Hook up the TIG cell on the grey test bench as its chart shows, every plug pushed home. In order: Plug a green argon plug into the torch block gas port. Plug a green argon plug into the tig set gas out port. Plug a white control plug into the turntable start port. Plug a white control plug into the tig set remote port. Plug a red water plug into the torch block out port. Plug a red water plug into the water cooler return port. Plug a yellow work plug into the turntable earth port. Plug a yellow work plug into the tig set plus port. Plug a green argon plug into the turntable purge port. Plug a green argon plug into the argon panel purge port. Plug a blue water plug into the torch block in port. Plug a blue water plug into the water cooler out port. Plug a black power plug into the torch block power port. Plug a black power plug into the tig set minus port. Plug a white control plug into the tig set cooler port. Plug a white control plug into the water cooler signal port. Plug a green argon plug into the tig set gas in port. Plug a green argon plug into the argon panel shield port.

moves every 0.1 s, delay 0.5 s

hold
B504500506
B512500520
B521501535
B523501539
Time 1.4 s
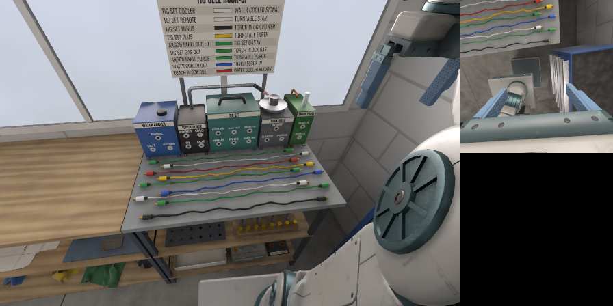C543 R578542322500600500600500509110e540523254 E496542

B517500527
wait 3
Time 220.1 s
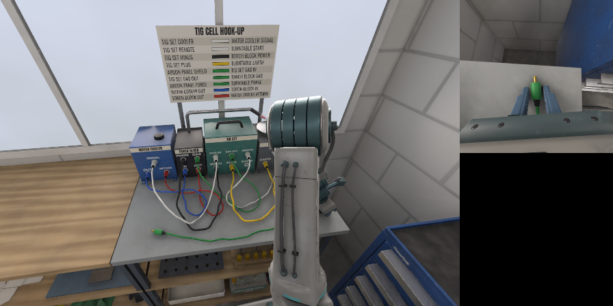C538 R601663366548587515530500405026e536542319 E489537

hold
R496487500
R490473501500499501500
R482463505501495503500
R476462511503490505500
R471467516505484507500
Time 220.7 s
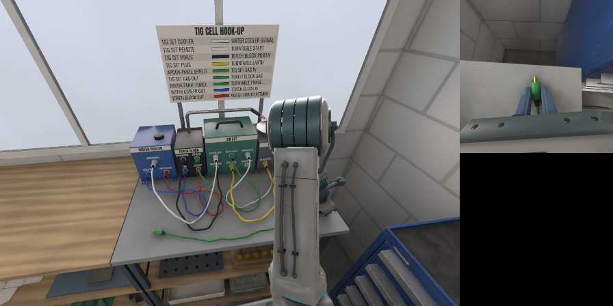C538 R601663366548587515530500405017e536542319 E489537

R469473519506480509500
R467478521506477511500
R466480523506477511500
R464484525507477511500
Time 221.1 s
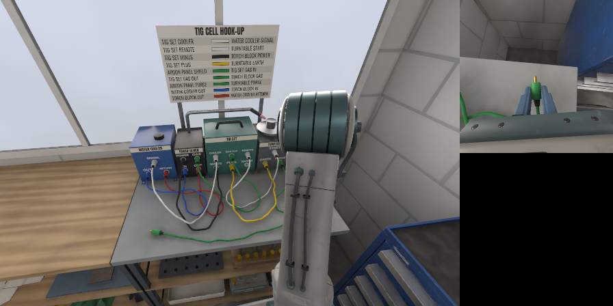C538 R594649368543588520537503407017e539534304 E489537

R463488526507477511500
R462493526507477511500
R461497525507477511500
R461502525507477511500
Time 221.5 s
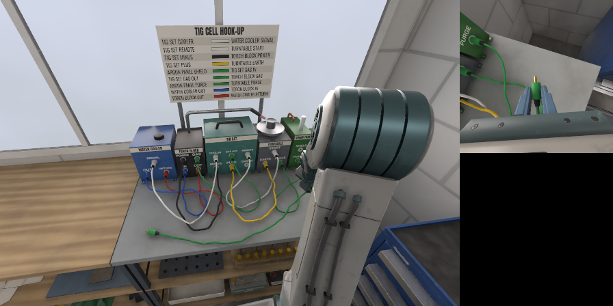C538 R580639376522590538563517424017e545529291 E489537

R461506524507477512500e537514515
R462509523507477512500
R463512522507477512500
R465514522507477511500
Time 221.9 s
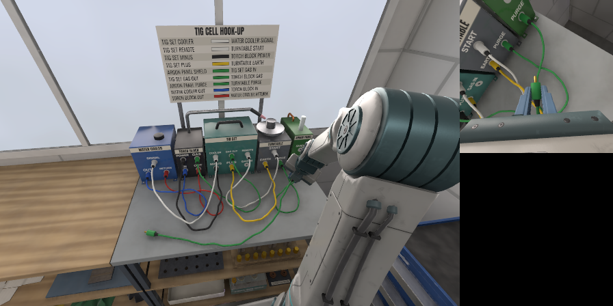C538 R564635386494587549580534451017e554530290 E489537

R466516523507478511500
R466519525506482509500
R467522526504487507500
R472521524502493504500
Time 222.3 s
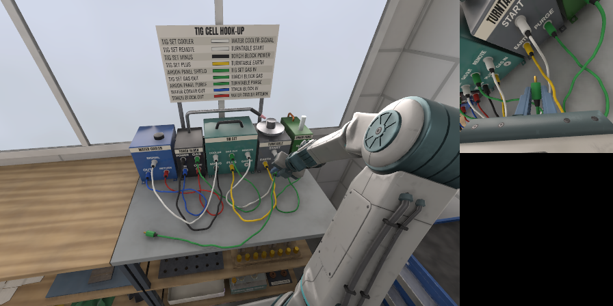C538 R546639397460578548584552487017e570538298 E489537

R480518520
R490510511
hold
hold
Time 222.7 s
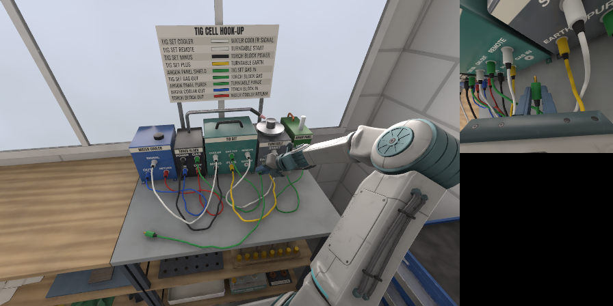C538 R532647407440569541578562511017e584553313 E489537

hold
hold
R500500500
R500500501
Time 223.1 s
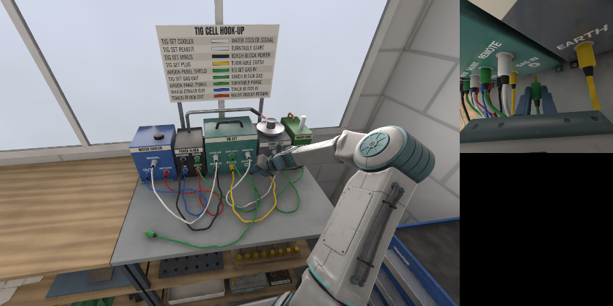C538 R528651411439568541578562512017e584559320 E489537

R499501504501501500500
R498502505
R497502505501501500500
R497502505
R498501505
R499500506
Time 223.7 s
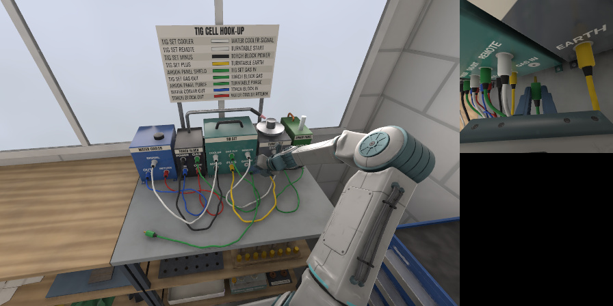C538 R528651412440568542578562512017e584559320 E489537

R499500506
R498500505
R498501505
R498502505
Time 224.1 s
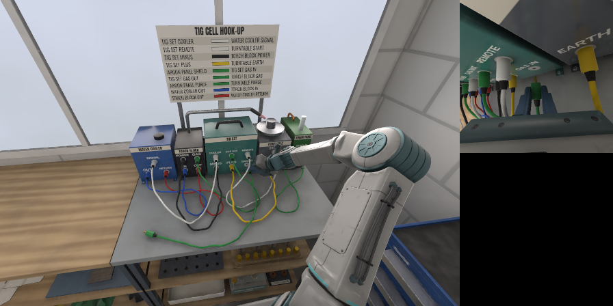C538 R527652414440567543578562511017e584560322 E489537

R497502505
R498501505
R499501505
R499501506
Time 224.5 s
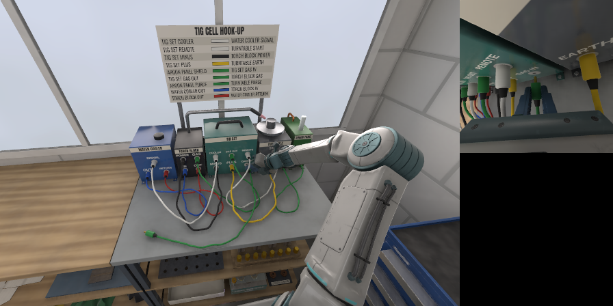C538 R526652416440567543578562511017e583561324 E489537

R499500507
R499500508501501500500
R499500508
R499500510
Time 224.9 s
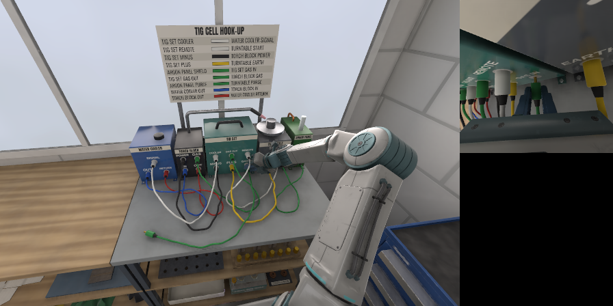C538 R526652418440567543578562512017e582562325 E489537

R499500511
R499500511
R499500510
R499500510
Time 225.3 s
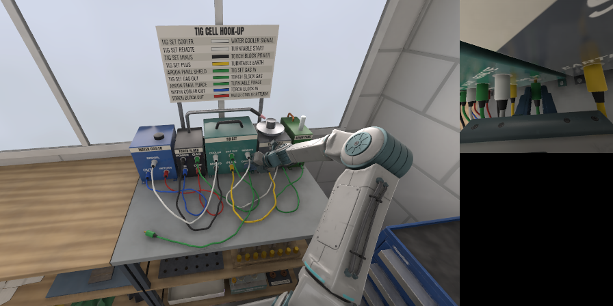C538 R525652420440567543578562512017e581563327 E489537

R499500512
R499501513
R500501502501501500500
hold
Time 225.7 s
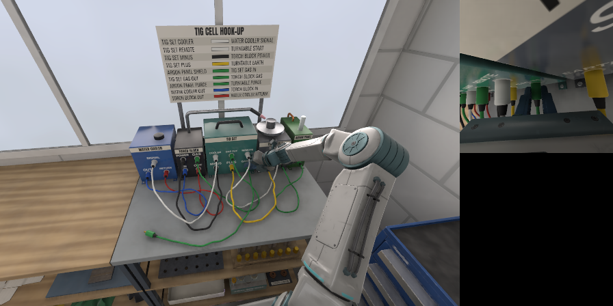C538 R525652421440568542578562512017e580563328 E489537

hold
hold
hold
hold
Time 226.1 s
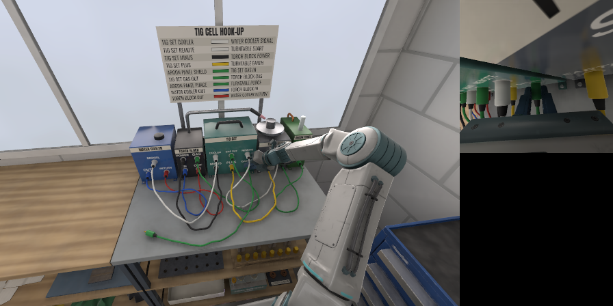C538 R525652422439568541578562512017e580563328 E489537

R500500500500500500500
hold
hold
hold
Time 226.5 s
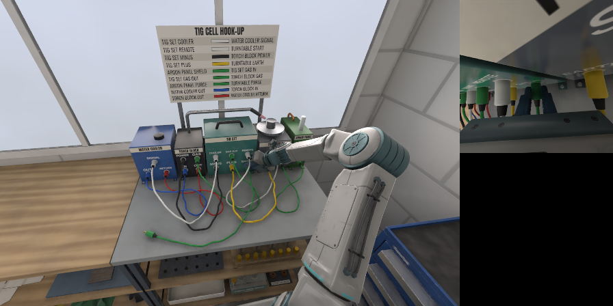C538 R525652421439567542577562512017e581563327 E489537

R500500500500500500512
hold
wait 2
R502498499500501500497
R509489493501502500500
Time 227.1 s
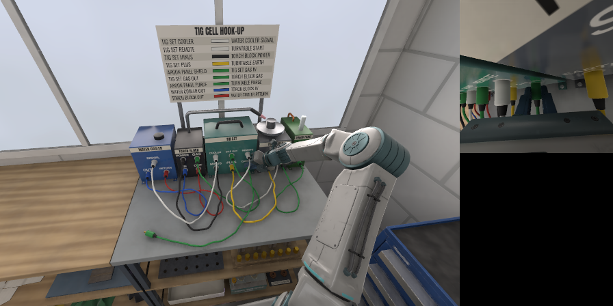C538 R525652421439567542577562512029e581563327 E489537

R515477483
R516466469501498499500
R511460459502494497500
R501458449504490495500
R490460444505487494500
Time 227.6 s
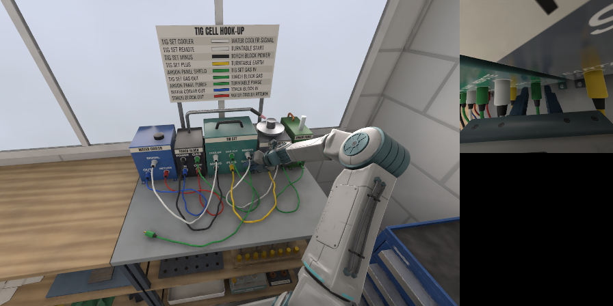C538 R527651419440567543578562511026e582562324 E489537

R481463442506485493500
R472468444506484492500
R461474448506484492500
R451480454505485492500
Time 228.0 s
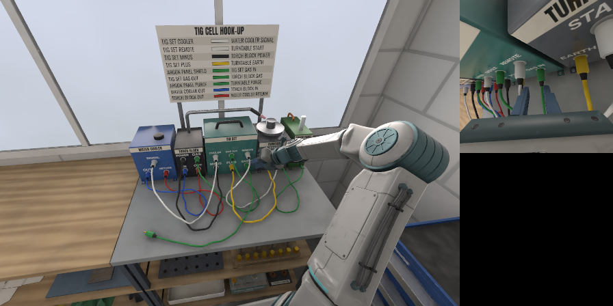C538 R532637406440568542579559517026e581547307 E489537

R442489463505485493500
R436495471506484493500
R433499476506484492500
R433500477506484492500
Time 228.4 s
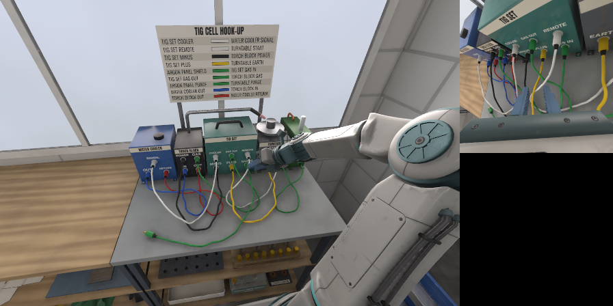C538 R523623382440571536579548538026e568533286 E489537

R432501477506484493500
R436501478505485493500
R441502480505487493500
R446503481505488494500e497503519
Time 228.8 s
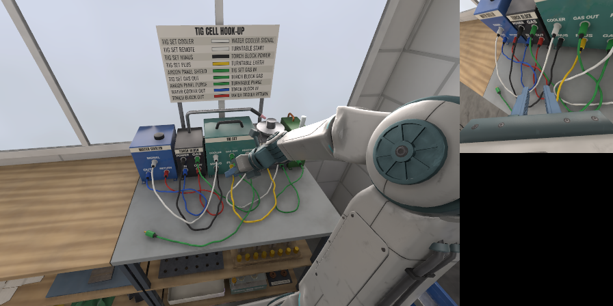C538 R499619367441575529573535559026e549527278 E489537

R449508479505488494500e499506527
R450514477505487494500e493507532
R450523474505487494500e484509534
R456537472505486493500e475512536
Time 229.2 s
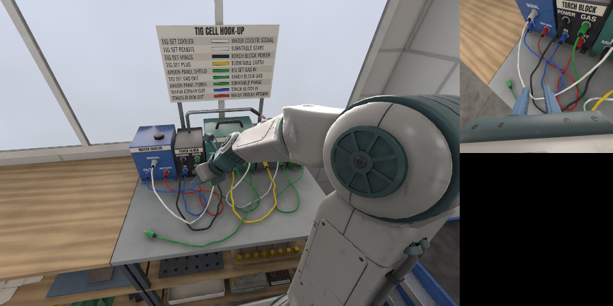C538 R471619358445580523561521576026e541527281 E489537

R465549474505487493500e467514535
R477556481504490495500
R487555488502494497500
R496546493
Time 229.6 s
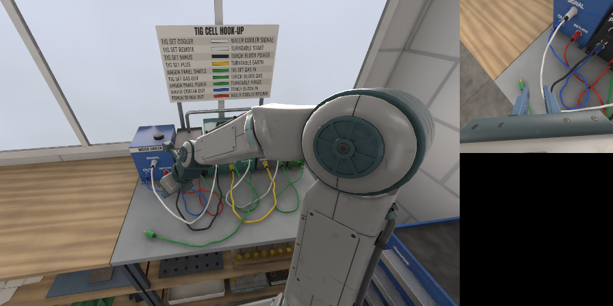C538 R449624348448583519548510587026e538530293 E489537

R500533497
R501516499501500500500
R501505500
hold
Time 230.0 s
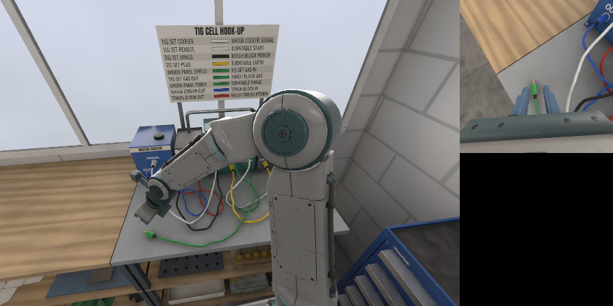C538 R436645339452586516534501594026e522536306 E489537

hold
hold
R498505501
R496510502
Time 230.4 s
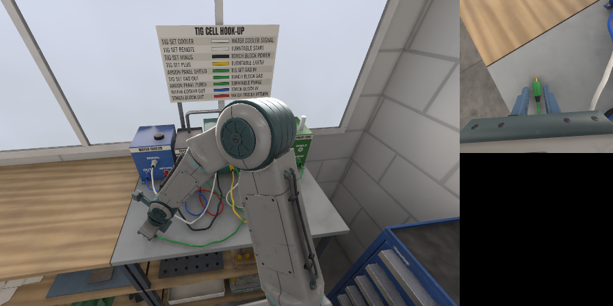C538 R436656338453587516532500595026e515538307 E489537

R497514502499500500500
R499514501
R500510500
R500506499
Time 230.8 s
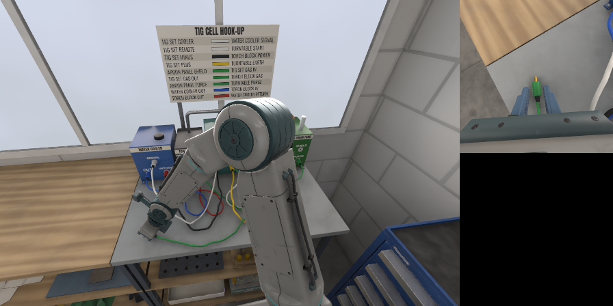C538 R435658339453587517533500595026e514538307 E489537

R500503500
hold
hold
R500500500500500500474
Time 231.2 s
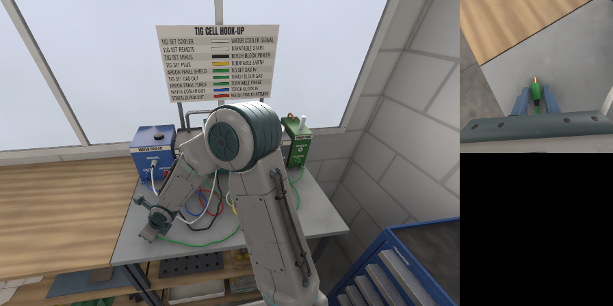C538 R434662339453587516533500595026e510541310 E489537

hold
hold
hold
hold
hold
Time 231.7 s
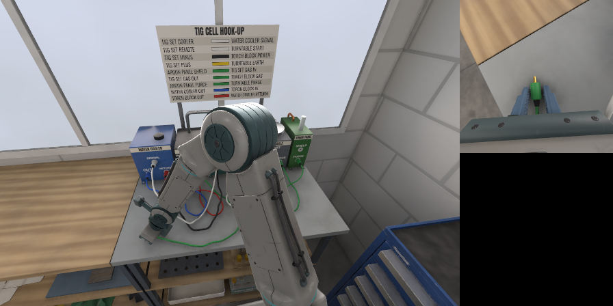C538 R434663339453587516533500595026e510541310 E489537

R504486500
R509471500
R516457503500501500500
R520451508500502500500
R525448516500505500500e546484477
R531448521500508501500e537484467
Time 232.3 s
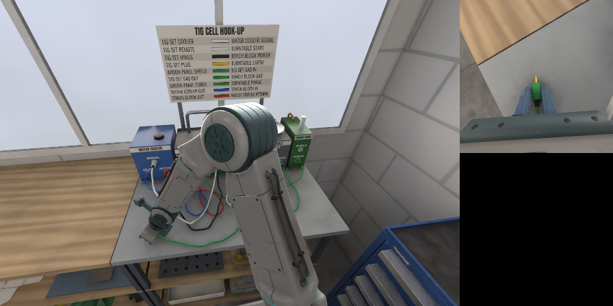C538 R435663339453587516533500595017e512540309 E489537

R540455524500510500500e526484458
R550463525500511500500e512484450
R557475523500512500500e500487447
R561485520500512500500e488491451
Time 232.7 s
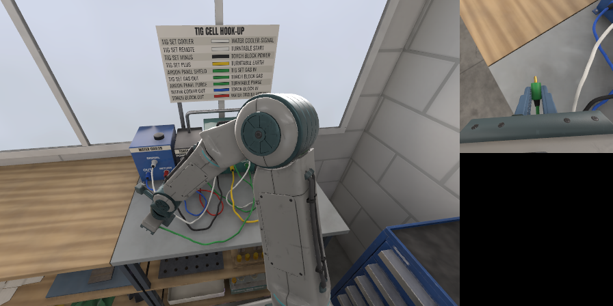C538 R443641342454587518537500593017e530533302 E489537

R564493517500512500500e481496458
R566497516500512500500e481498469
R567499515500512500500e487500481
R569501516500513499500
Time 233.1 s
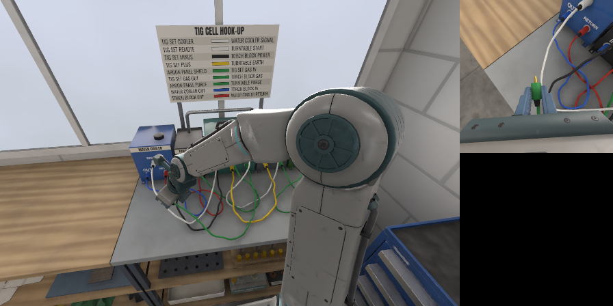C538 R463626352457587525551500586017e537527282 E489537

R568501515500512499500
R568501514500512499500
R568501514500513499500
R568500514500513500500
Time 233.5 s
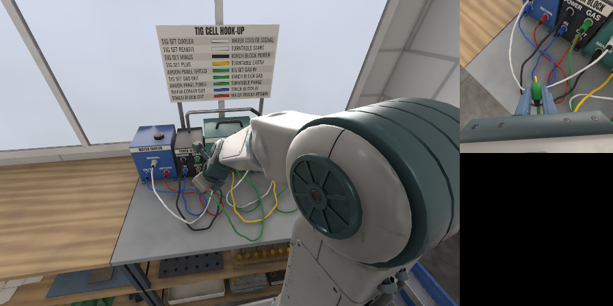C538 R487624359461586532563500577017e530526269 E489537

R568500515500513500500
R568501515499512499500
R568501515500512499500
R568500515500513499500
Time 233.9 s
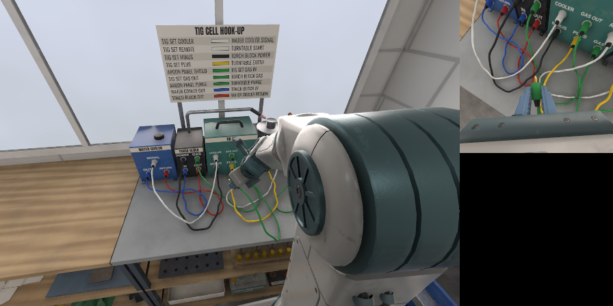C538 R519624366468586539578500563017e533525270 E489537

R567501517500513499500e534505515
R565503521500512500500
R561505530500513500500
R554508539500513500500
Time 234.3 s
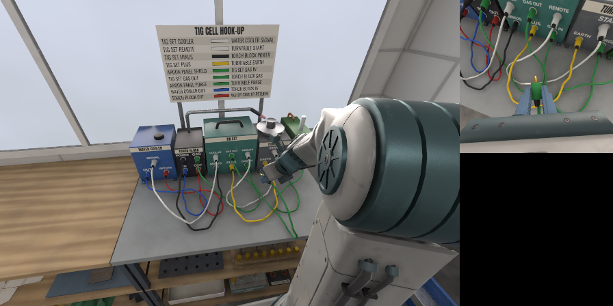C538 R544624372475587543587501550017e543526276 E489537

R543511550500512499500
R533513557501510499500
R522515559501507499500
R514515557501505499500
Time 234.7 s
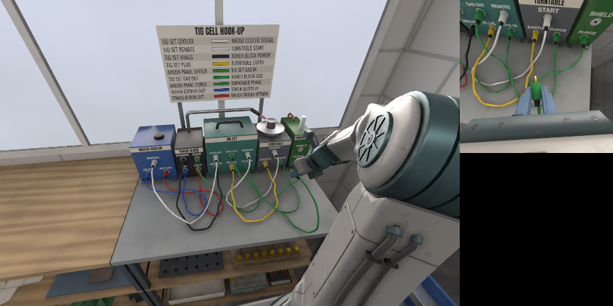C538 R576625382484587547595501531017e558530284 E489537

R506513548
R500511538
R497506523
R497502510
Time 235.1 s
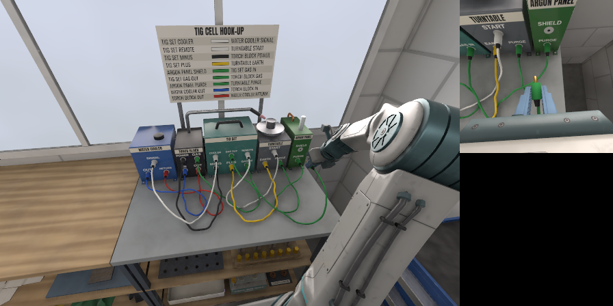C538 R590630401490587549598501518017e571540302 E489537

R499499502500500500500
hold
R499500500
hold
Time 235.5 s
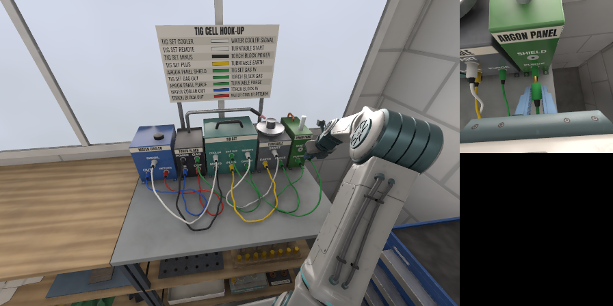C538 R593635420493587549599500515017e573548315 E489537

R498500501
R498500504501500500500
R498500506
R498500506501500500500
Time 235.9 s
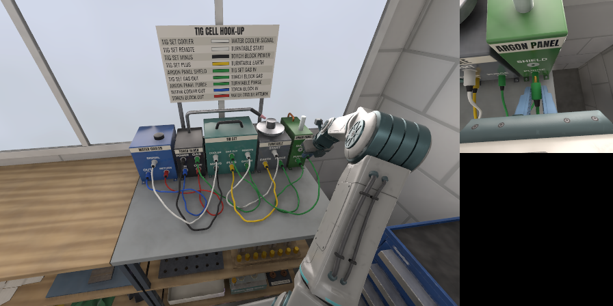C538 R593635421493587549599500515017e573549316 E489537

R498500505
R499500506
R499500506
R499502505
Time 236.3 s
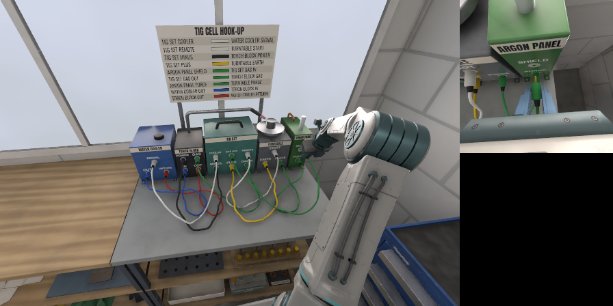C538 R592635422492586550599500515017e573549317 E489537

R499503505
R499502505
R499501506
R499501505
